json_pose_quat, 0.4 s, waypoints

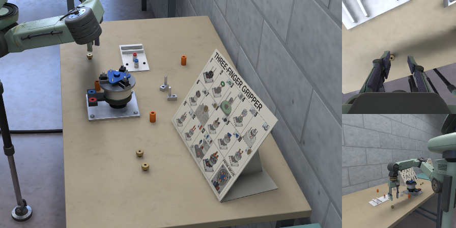R 487 237 85, 0 -1 -100, -10 -99 1, 44. Base. Camera 923 -1683 1139, -5 81 -58, 100 8 3
{"arm": {"position": [0.487, 0.237, 0.085], "rotation": [0.004, 0.999, -0.052, 0.000], "gripper": 0.044}, "base": [0.000, 0.000, 0.000]}

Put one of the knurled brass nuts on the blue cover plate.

{"arm": {"position": [0.471, 0.268, 0.057], "rotation": [0.000, 0.999, -0.043, 0.000]}}
